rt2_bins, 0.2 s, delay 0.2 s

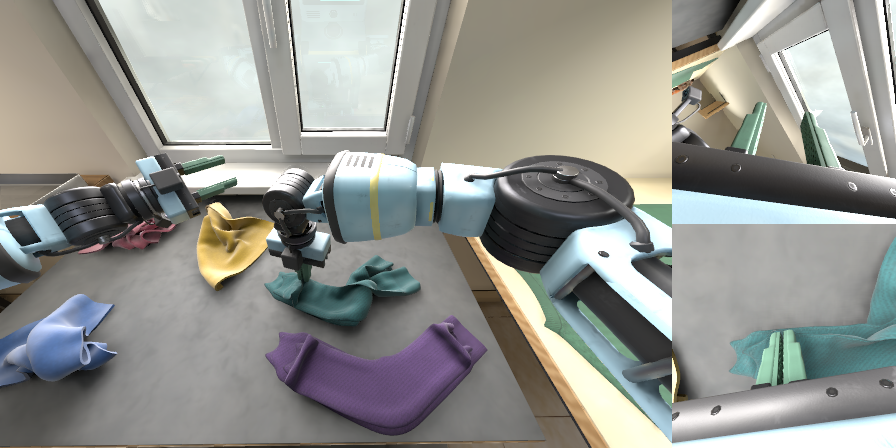R 527 69 191, 0 0 -100, -28 -96 0, 3. L 640 222 380, 67 -74 -2, 59 51 62, 40. Base. Head 0 43. Camera 242 0 608, 73 0 -68, 0 -100 0

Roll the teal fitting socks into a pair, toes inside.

0 128 128 128 128 128 128 233 128 128 128 128 128 128 161 128 128 128 128 128
